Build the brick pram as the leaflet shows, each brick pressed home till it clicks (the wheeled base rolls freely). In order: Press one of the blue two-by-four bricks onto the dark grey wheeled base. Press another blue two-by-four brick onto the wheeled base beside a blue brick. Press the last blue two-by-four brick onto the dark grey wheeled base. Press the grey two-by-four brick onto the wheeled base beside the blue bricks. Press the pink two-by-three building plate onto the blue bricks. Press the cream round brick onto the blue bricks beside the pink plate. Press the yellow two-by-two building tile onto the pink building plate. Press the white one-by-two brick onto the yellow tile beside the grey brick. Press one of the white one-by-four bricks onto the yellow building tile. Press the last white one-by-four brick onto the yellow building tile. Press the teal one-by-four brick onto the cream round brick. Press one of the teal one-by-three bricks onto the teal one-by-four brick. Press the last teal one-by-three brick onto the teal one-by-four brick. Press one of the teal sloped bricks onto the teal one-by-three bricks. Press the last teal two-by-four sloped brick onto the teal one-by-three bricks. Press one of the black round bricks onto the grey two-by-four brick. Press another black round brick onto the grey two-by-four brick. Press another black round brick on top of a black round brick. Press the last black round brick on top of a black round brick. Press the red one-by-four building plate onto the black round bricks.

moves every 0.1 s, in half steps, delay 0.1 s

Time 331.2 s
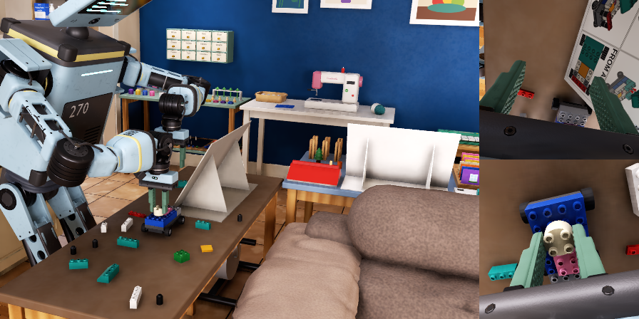C516 R442649607500600500404500529030e398591542 L444628664500600500596500470070e458572740

R500508500
R500512500
R500516500
R499518498
R499518498
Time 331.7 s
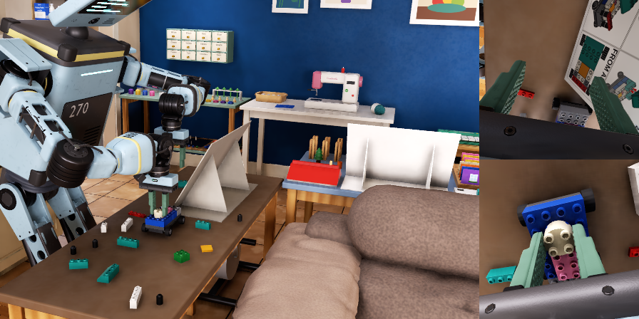C516 R442651607500600500404500529030e398592542 L444628664500600500596500470070e458572740

hold
hold
R499510496
R499502496498500501510
R498500499500500500509
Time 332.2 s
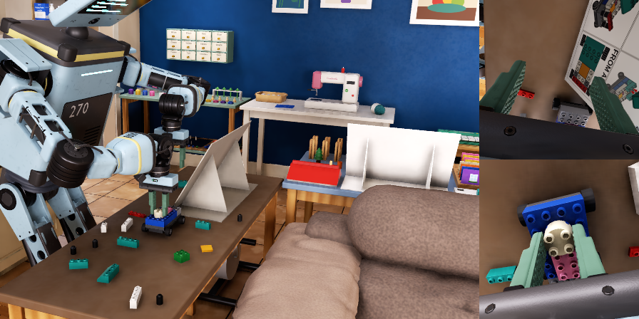C516 R442651607500600500404500529030e398592542 L444628664500600500596500470070e458572740

R500498500
hold
R500496500
R500480500
R505462496500498500500
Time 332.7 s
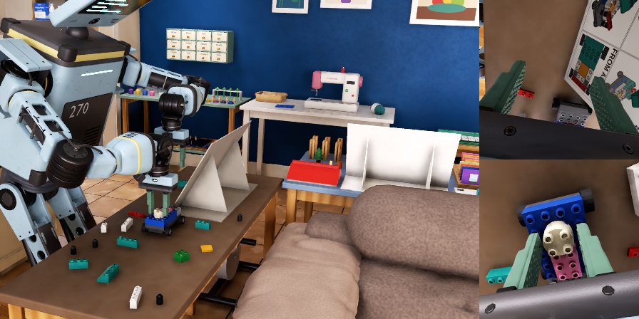C516 R441649607500600500404500529039e398591542 L444628664500600500596500470070e458572740

R521458485500490500500
R540464473500482500507
R559488459498478501500
R568516450500474500500
R571528447500472500500e514484504
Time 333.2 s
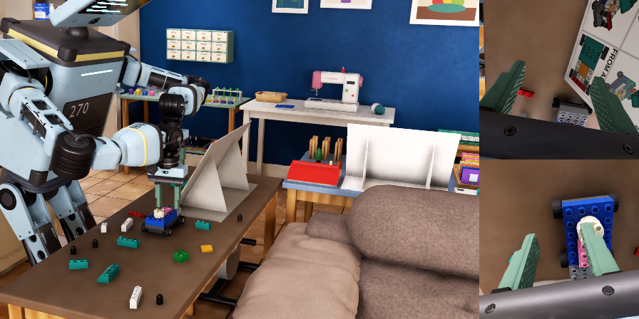C516 R454644598500600500401500513046e401585541 L444628664500600500596500470070e458572740

R573528446500474500500e518484511
R576528447500474500500e520488519
R574530448499472498500
R570528449499474498500
R563526453499476498500
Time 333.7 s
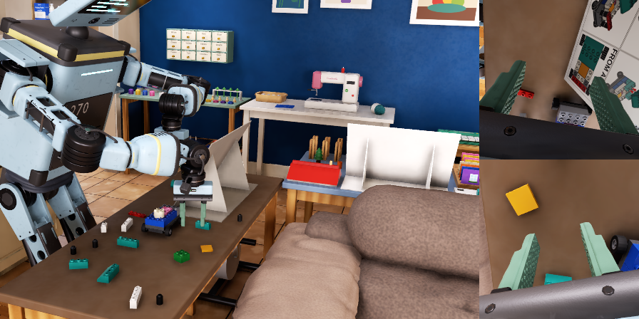C516 R474652584499600500401500488046e407582546 L444628664500600500596500470070e458572740

R546526467499480498500
R528528481499486498500
R512520492
hold
R500500500
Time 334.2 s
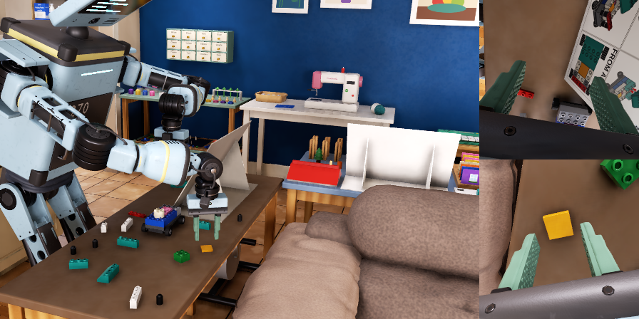C516 R481657579500600500403500477046e410583552 L444628664500600500596500470070e458572740

hold
R500504500
R501518502
R501532502
R501536502
R501528502
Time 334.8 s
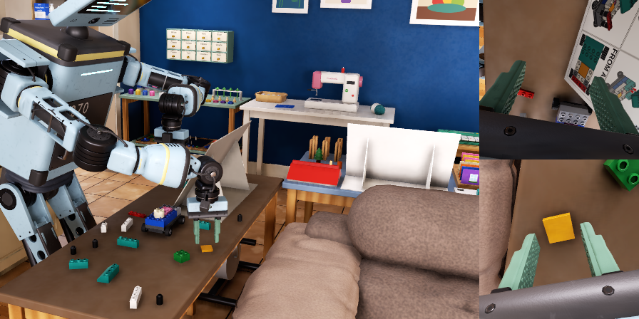C516 R481661579500600500403500477046e411585553 L444628664500600500596500470070e458572740

R500518500500498500500
R499510498
hold
R501502502
R501500502500500500460
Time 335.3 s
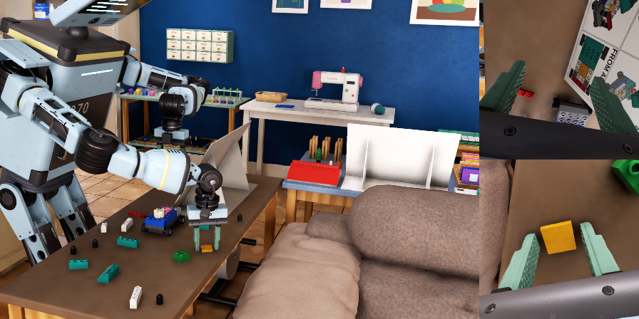C516 R481665579500600500403500476046e411587556 L444628664500600500596500470070e458572740

R500500500500500500460
R500500500500500500460
R500500500500500500469
R498498501
R495480504500504500500
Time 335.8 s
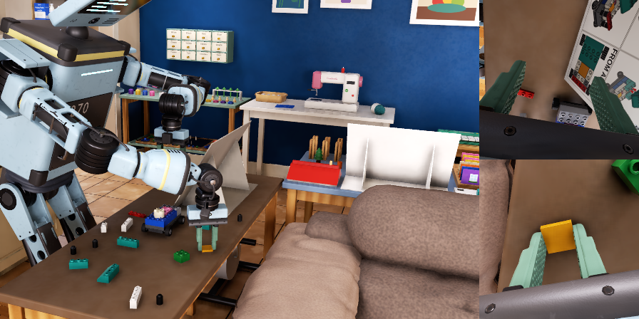C516 R481665579500600500403500476031e411587556 L444628664500600500596500470070e458572740

R489462512500508500500
R471458534500514500500e491486469
R451462557501520502500
R439462567501524502500
R436460570501526502500
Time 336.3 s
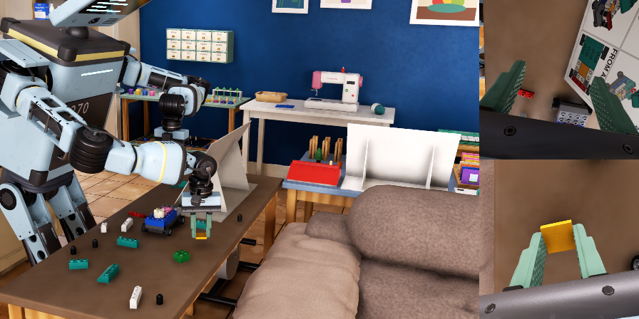C516 R473655588500600500401500489030e407585548 L444628664500600500596500470070e458572740

R436460572500526500500
R436462572500526500500
R436462572501526502500
R436464572501526502500
R438474569501526502500e507510517
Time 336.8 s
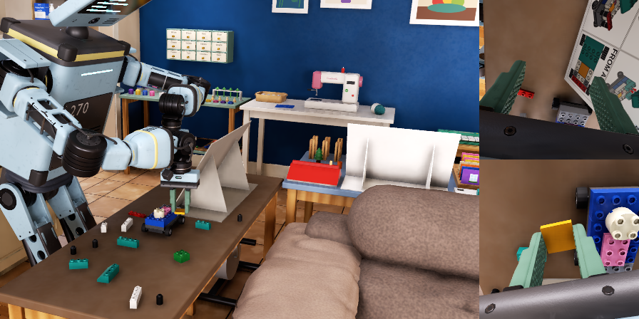C516 R457645605501600500401501511030e406586547 L444628664500600500596500470070e458572740

R446490563501524502500e506514521
R466518540500516500500
R486536517500508500500
R495528504
R500510500
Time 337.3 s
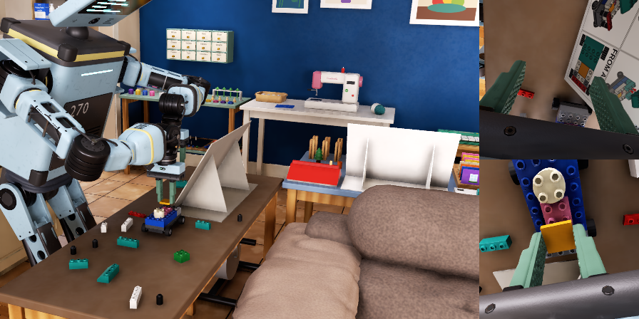C516 R445647619500600500404500529030e406591552 L444628664500600500596500470070e458572740

hold
hold
R499504498
R499506496
R499508498
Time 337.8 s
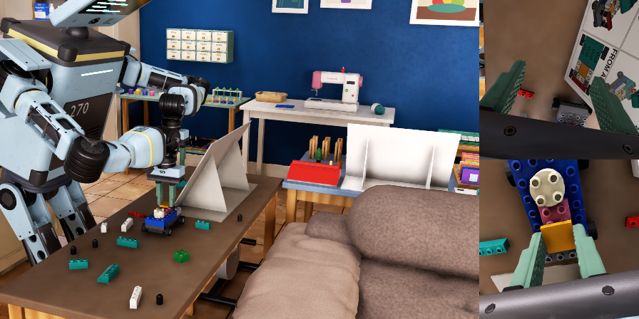C516 R445648618500600500404500529030e405592552 L444628664500600500596500470070e458572740

R500508500
R500508500
R500508500
R500512500
R500516500
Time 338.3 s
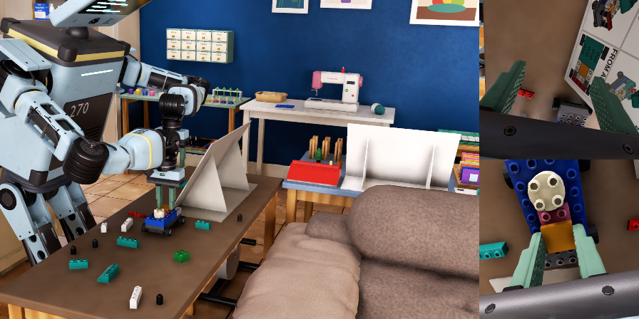C516 R445650618500600500404500529030e405592552 L444628664500600500596500470070e458572740

R499520498
R499518498
hold
hold
hold
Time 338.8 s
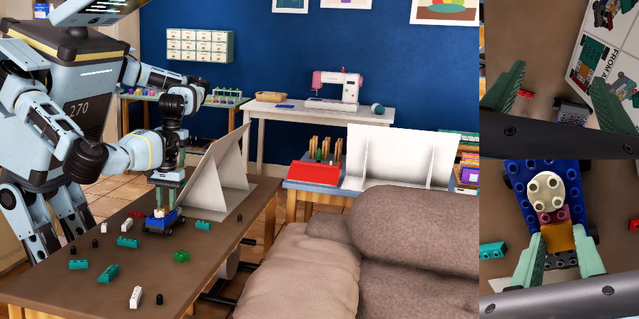C516 R445650618500600500404500529030e405593552 L444628664500600500596500470070e458572740

R499510496
R499502496500500500510
R499500498500500500508
hold
R498498501
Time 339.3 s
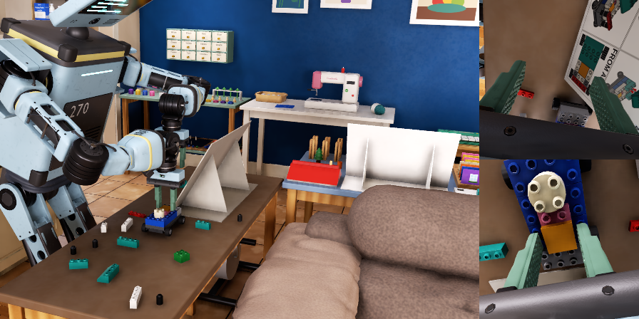C516 R445650618500600500404500529038e405593552 L444628664500600500596500470070e458572740

R498494501
R500476500
R498458499500502500500
R482456495500516500500
R465466490500530500507
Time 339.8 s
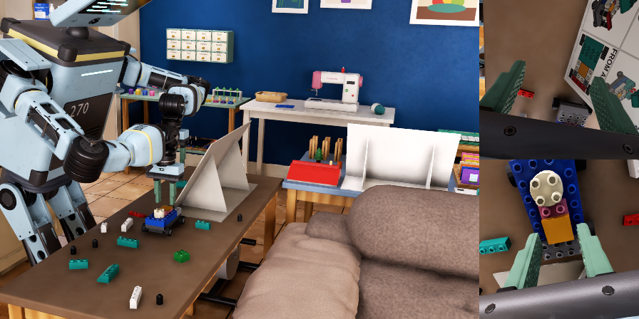C516 R444644618500600500405500531038e405591551 L444628664500600500596500470070e458572740

R452488486501536502500
R447506483501538502500
R445518484500538500500
R445518484500538500500
R442518482500538500500e461518476
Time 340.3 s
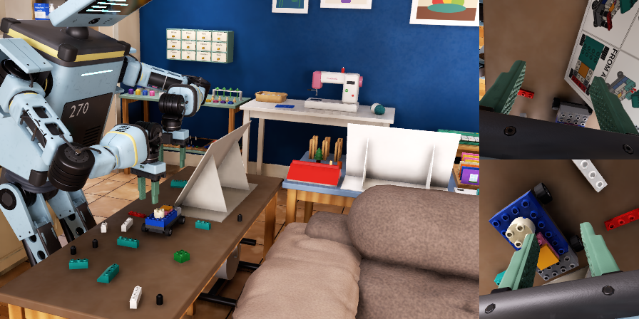C516 R431643614500600500421500562045e398595545 L444628664500600500596500470070e458572740

R445518484498536501500e459516477
R445520484500536500500e457520482
R445518484500538500500e452520481
R442520482501538502500
R445518484500538500500
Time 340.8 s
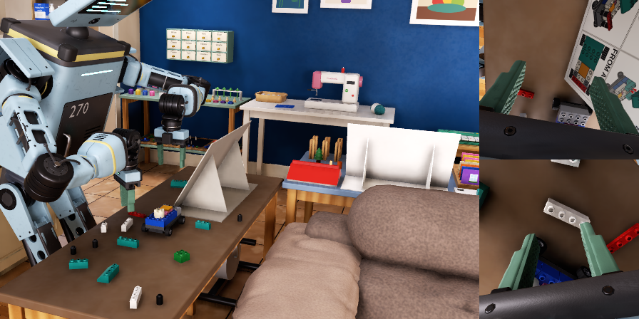C516 R414648608500600500451500587045e383601538 L444628664500600500596500470070e458572740

R445520484500538500500
R447518485500536500500
R454524487500532500500
R465528490500526500500
R482518495500516500500
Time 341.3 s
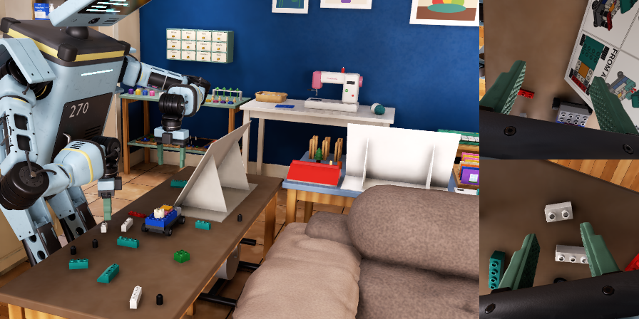C516 R402654605500600500479500598045e371605534 L444628664500600500596500470070e458572740

R495506497
hold
hold
R501506504
R500512508
R500518506
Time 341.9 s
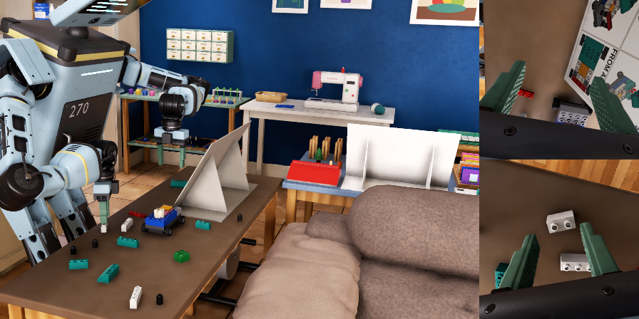C516 R400656605500600500484500599045e368606534 L444628664500600500596500470070e458572740

R501522502
R502526499
R500524500
R500516500
R500508500
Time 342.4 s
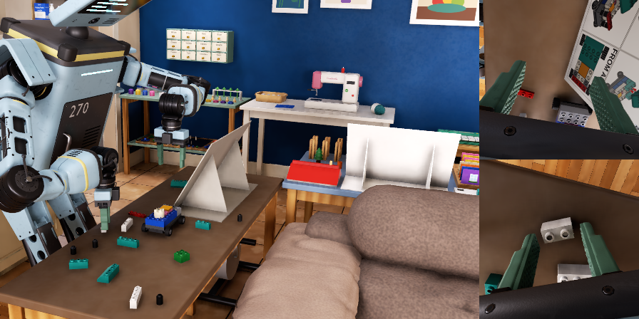C516 R400662605500600500484500599045e367608535 L444628664500600500596500470070e458572740

R500504500
hold
hold
R500500500501500502460
R500500500501500502460
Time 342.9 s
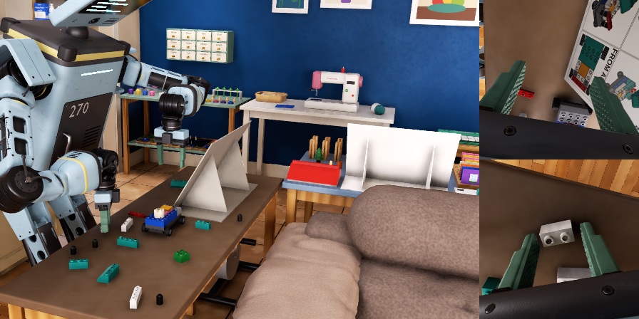C516 R400663606500600500484500599043e367608535 L444628664500600500596500470070e458572740

R500500500500500500464
hold
R500496500
R507480502500494500500
R516464505500486500500
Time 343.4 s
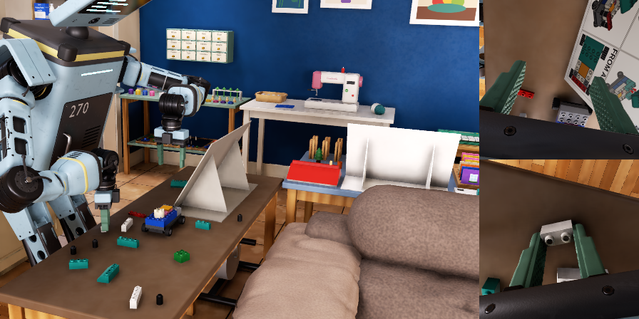C516 R400662606500600500483500599030e367607535 L444628664500600500596500470070e458572740

R534462517500476500500e549488510
R551470524500466500500e565486520
R559474528500462500500
R559476528500462500500
R558476526500464500500
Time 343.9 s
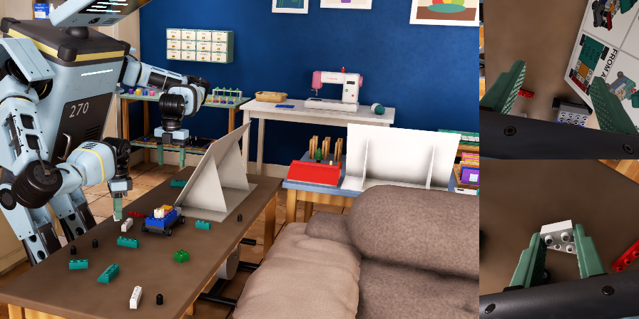C516 R412653611500600500456500590030e383604541 L444628664500600500596500470070e458572740

R558474526500464500500
R559474528500462500500
R561474527500462500500
R560474525500462500500
R558474526499462498500
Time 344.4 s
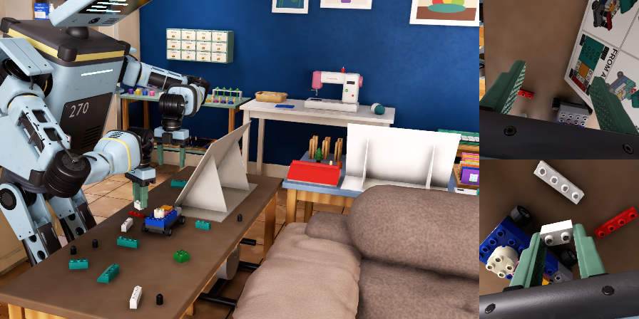C516 R427647618499600500430500571030e396599547 L444628664500600500596500470070e458572740

R559476528499464498500
R559478528500464500500
R558486526500462500500
R556500525502464499500
R536522516502474499500
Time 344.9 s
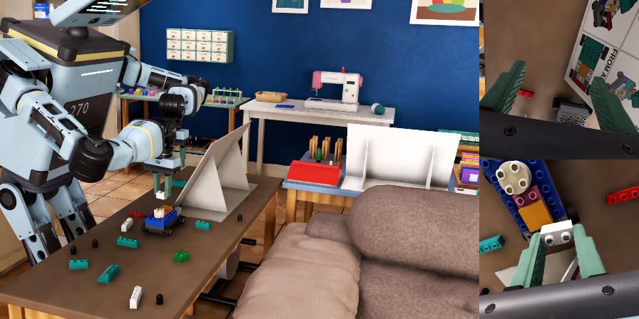C516 R445641626500600500408500539030e410591558 L444628664500600500596500470070e458572740

R516538505500486500500
R504530501499494498500
hold
hold
R500500500
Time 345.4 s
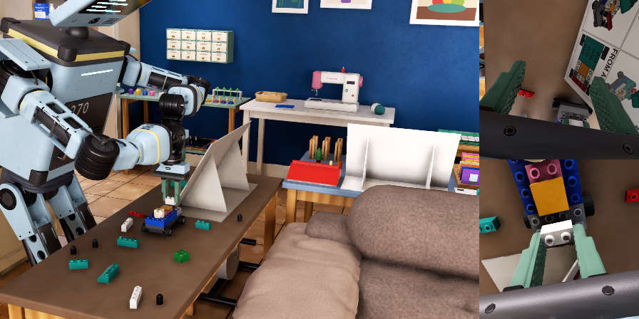C516 R448647628500600500404500529030e410592560 L444628664500600500596500470070e458572740

R499502498
R498504492
R495506485
R496508487
R498508494
R499508498
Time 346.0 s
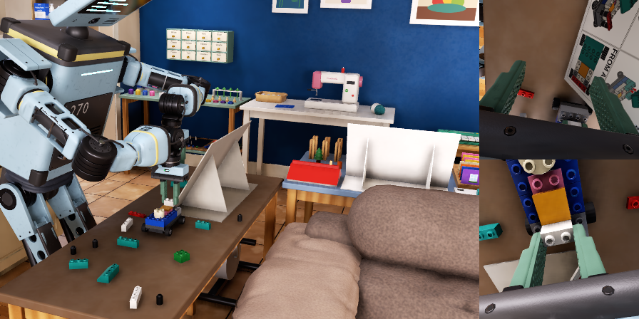C516 R447649625500600500404500529030e408593558 L444628664500600500596500470070e458572740

R500508500
R500512500
R500516500
R499514498
hold
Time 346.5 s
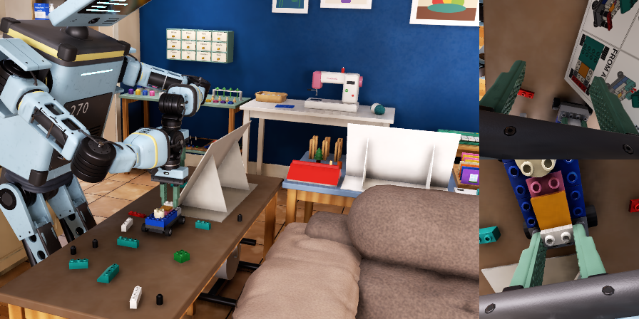C516 R448650625500600500404500529030e408593558 L444628664500600500596500470070e458572740

hold
L502500499
hold
hold
R499506498
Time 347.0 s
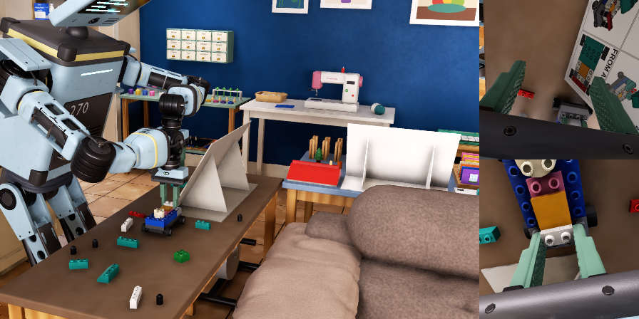C516 R447651625500600500404500529030e408593558 L444628664500600500596500470070e458572740

R499500498500500500510
R500500500500500500508
hold
hold
R500496500
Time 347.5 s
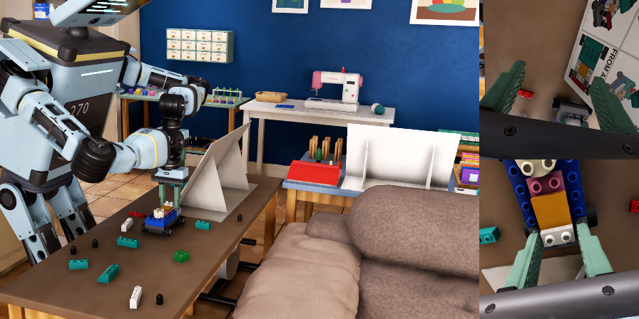C516 R447650625500600500404500529038e408594558 L444628664500600500596500470070e458572740

R500478500e509484495
R500458494 L499500498500502500500
R505448469 L491498486500512500500
R510452443 L483498472500522500500
R514472416 L476508457500530500500
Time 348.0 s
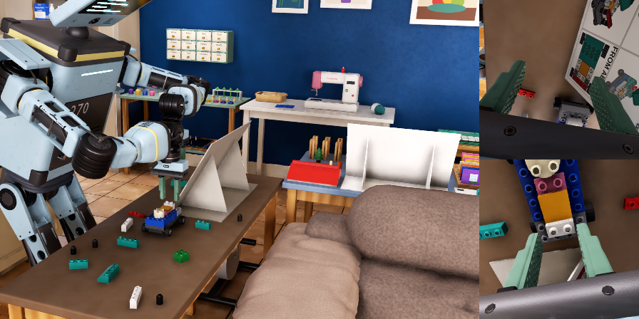C516 R448643622500600500404501529038e409589555 L444628663500600500594500467070e458572739

R516494401 L472522450500536500500
R518502396 L469528447500538500500
R519502398 L470526449500538500507
R516502397 L470526449500538500500
R517502399 L470528449500538500500
